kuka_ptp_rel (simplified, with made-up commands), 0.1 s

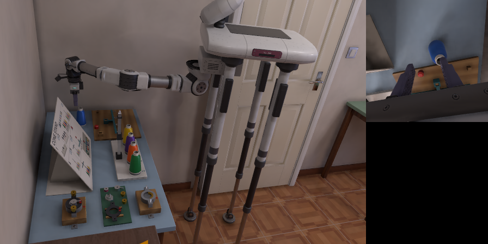R joints -25 96 96 62 81 88 129, 888 -68 164, -1 0 -100, 25 -97 0, 48. Torso joints 665. Base. Camera 432 1552 998, -8 -87 -49, -99 3 11

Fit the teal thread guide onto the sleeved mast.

PTP_REL {A1 0.17, A2 -0.67, A3 0.41, A4 -0.17, A5 0.38, A6 -0.65, A7 0.00}
